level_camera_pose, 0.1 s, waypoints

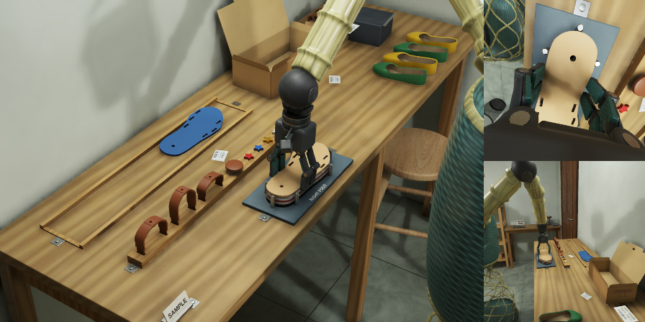R 123 1029 1394, -1 100 0, -80 -1 60, 73. Base. Camera 1080, 0 58 82, 100 0 0
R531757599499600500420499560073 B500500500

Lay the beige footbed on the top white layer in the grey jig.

R531757599499600500420500560083
